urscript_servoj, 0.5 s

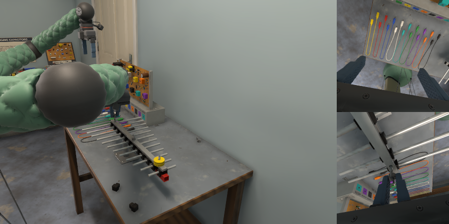R joints 105 21 -102 111 -70 54 -21, 622 176 161, -11 43 -90, -97 -25 0, 14. L joints 130 88 -97 123 109 -116 67, 491 534 368, 0 0 -100, 47 -88 0, 110. Torso joints 550. Camera 674 -834 577, 17 91 -38, 98 -17 3
servoj([1.8245, 0.3735, -1.7850, 1.9301, -1.2300, 0.9389, -0.3718]) # right
rq_move(223) # right
servoj([2.2606, 1.5362, -1.6948, 2.1415, 1.9088, -2.0248, 1.1653]) # left
rq_move(0) # left
set_torso([0.550])

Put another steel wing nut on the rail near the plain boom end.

servoj([1.8168, 0.3768, -1.7910, 1.9311, -1.2389, 0.9344, -0.3733]) # right
rq_move(254) # right
servoj([2.2599, 1.5363, -1.6954, 2.1405, 1.9084, -2.0243, 1.1643]) # left
